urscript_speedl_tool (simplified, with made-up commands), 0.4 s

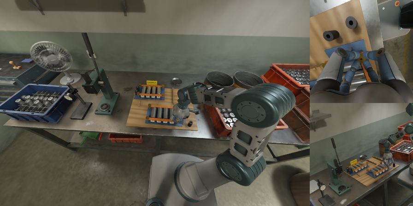R 164 641 378, 0 100 0, -91 1 -40, 19, tips 0 -19 156, 19 0 156, 0 19 157, -19 0 157. Base. Head 4 50. Camera 1544, 0 77 64, 100 0 0

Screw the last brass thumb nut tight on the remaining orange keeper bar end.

speedl(in_tool([0.000, 0.000, -0.002, -0.01, 0.00, 2.10]), a=5)
rq_move(249)
set_thumb([0.000, 0.000, 0.000])
set_index([0.000, 0.000, 0.000])
set_middle([0.000, 0.000, 0.000])
set_ring([0.000, 0.000, 0.000])
set_base([0.000, 0.000, 0.000])
set_head([0.00, 0.00])
